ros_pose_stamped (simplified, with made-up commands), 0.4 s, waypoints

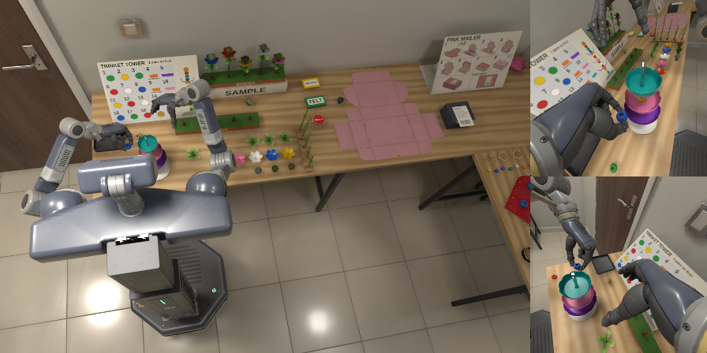R 499 -79 299, -26 27 -93, 71 70 0, 94, tips 15 -7 124, 21 101 125, 4 101 125, -12 102 122, -28 101 104. L 448 81 209, -30 -30 -91, -71 71 0, 10, tips 15 -28 124, 16 -61 126, 7 -44 67, -10 -41 60, -21 -40 54. Base. Camera -386 -211 1685, 38 -15 -91, -17 -98 8
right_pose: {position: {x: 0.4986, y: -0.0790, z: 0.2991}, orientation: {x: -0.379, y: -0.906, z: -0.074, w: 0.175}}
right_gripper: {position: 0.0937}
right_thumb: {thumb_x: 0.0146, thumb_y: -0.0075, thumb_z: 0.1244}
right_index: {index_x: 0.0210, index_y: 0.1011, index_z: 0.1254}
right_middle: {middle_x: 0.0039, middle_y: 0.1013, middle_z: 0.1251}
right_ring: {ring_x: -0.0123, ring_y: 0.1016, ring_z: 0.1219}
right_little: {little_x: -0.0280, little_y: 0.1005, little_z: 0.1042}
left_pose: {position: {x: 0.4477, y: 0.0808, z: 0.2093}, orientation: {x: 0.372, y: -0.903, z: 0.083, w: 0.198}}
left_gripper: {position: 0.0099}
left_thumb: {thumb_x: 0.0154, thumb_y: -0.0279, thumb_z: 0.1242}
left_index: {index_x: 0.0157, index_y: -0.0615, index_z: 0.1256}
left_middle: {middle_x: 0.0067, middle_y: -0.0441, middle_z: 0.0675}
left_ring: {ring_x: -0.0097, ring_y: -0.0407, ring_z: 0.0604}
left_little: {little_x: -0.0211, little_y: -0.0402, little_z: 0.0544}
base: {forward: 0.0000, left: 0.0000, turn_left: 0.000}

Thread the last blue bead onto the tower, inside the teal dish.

right_pose: {position: {x: 0.4980, y: -0.0781, z: 0.2989}, orientation: {x: -0.379, y: -0.906, z: -0.074, w: 0.174}}
right_gripper: {position: 0.0936}
right_thumb: {thumb_x: 0.0147, thumb_y: -0.0074, thumb_z: 0.1244}
right_index: {index_x: 0.0209, index_y: 0.1010, index_z: 0.1254}
right_middle: {middle_x: 0.0040, middle_y: 0.1022, middle_z: 0.1251}
right_ring: {ring_x: -0.0122, ring_y: 0.1012, ring_z: 0.1218}
right_little: {little_x: -0.0278, little_y: 0.1010, little_z: 0.1049}
left_pose: {position: {x: 0.4490, y: 0.0389, z: 0.2953}, orientation: {x: 0.372, y: -0.903, z: 0.084, w: 0.200}}
left_gripper: {position: 0.0000}
left_thumb: {thumb_x: 0.0157, thumb_y: -0.0327, thumb_z: 0.1230}
left_index: {index_x: 0.0158, index_y: -0.0569, index_z: 0.1240}
left_middle: {middle_x: 0.0066, middle_y: -0.0440, middle_z: 0.0673}
left_ring: {ring_x: -0.0099, ring_y: -0.0403, ring_z: 0.0611}
left_little: {little_x: -0.0207, little_y: -0.0402, little_z: 0.0543}
base: {forward: 0.0000, left: -0.0002, turn_left: 0.000}
